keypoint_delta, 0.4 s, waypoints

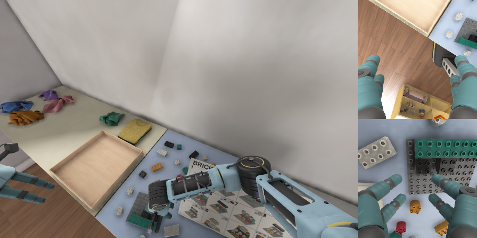R -84 672 145, -9 99 4, -96 -10 25, 45, tips 19 -31 130, 19 30 131, -19 27 130, -19 -27 130. L -454 401 123, 0 100 0, 100 0 3, 112, tips 19 66 131, 19 -66 131, -19 -66 131, -19 66 131. Base. Camera 738, 0 67 74, 100 0 0

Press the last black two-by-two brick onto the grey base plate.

R610386524512498497503502500t500500501i500500500m500504501r500498500 L501500500 B500500500
